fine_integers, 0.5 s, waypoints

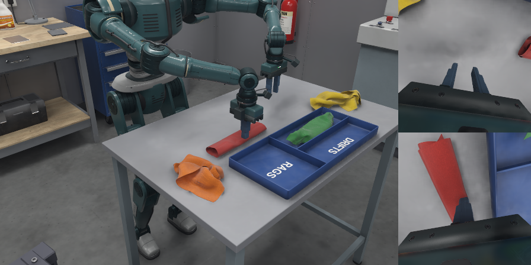R 548 9 32, -1 2 -100, 100 0 -1, 0. L 442 286 83, 1 0 -100, 1 -100 0, 34. Base. Camera 1268 -837 665, -65 57 -49, 67 75 -2
54773,872,3160,-22108,-22086,-98,0,44246,28553,8265,31392,103,170,3362,0,0,0

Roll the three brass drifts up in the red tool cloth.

54722,673,3563,-22166,-22155,-123,1200,44478,28202,8271,31387,-446,168,3962,11,-15,4
